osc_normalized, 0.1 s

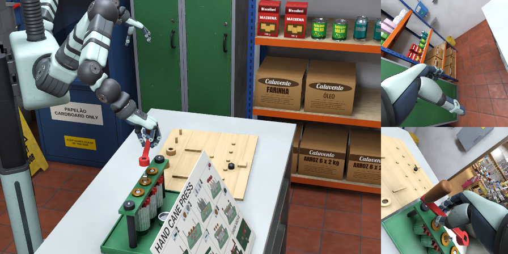R 279 -549 225, 2 1 -100, 91 -41 1, 12, tips 13 26 105, 20 50 106, 5 51 105, -8 36 47. L 487 276 247, 0 0 -100, -100 0 0, 81, tips 13 10 103, 18 -89 104, 3 -89 105, -11 -90 102. Base. Camera -88 -1901 1013, 31 83 -47, 93 -36 -3

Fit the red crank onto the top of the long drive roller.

[0.003, -0.002, -0.016, -0.004, -0.008, 0.013, 1.00, 0.000, 0.000, 0.000, 0.000, 0.000, 0.000, 0.000, 0.000, 0.000, 0.000, 0.000, 0.000, 0.005, -0.001, -0.002, 0.000, 0.000, 0.000, -1.00, 0.000, 0.000, 0.000, 0.000, 0.000, 0.000, 0.000, 0.000, 0.000, 0.000, 0.000, 0.000, 0.000, 0.000, 0.000]
